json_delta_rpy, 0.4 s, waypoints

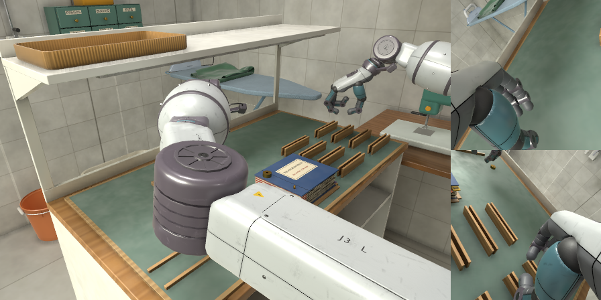R 928 -432 125, 1 0 -100, 75 66 0, 14, tips 24 34 133, 26 82 135, 9 54 93. L 1011 55 72, -1 0 -100, -83 55 1, 35, tips 22 -30 153, 34 -85 155, 9 -86 155. Base. Camera 236 527 519, 76 -49 -43, -55 -83 -2

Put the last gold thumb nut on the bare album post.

{"right": {"position": {"x": 0.0, "y": -0.2, "z": -0.1}, "rotation": {"roll": 0.1, "pitch": 0.0, "yaw": 0.0}, "grip": 0.12, "thumb": {"thumb_x": 0.3, "thumb_y": 0.2, "thumb_z": 0.3}, "index": {"index_x": -0.1, "index_y": -0.2, "index_z": 0.0}, "middle": {"middle_x": 0.0, "middle_y": 0.0, "middle_z": 0.1}}, "left": {"position": {"x": 73.5, "y": 16.4, "z": -10.0}, "rotation": {"roll": 0.2, "pitch": -1.0, "yaw": 3.5}, "thumb": {"thumb_x": -0.1, "thumb_y": -0.2, "thumb_z": 0.0}, "index": {"index_x": 0.0, "index_y": 0.1, "index_z": 0.0}, "middle": {"middle_x": 0.0, "middle_y": 0.1, "middle_z": 0.0}}}
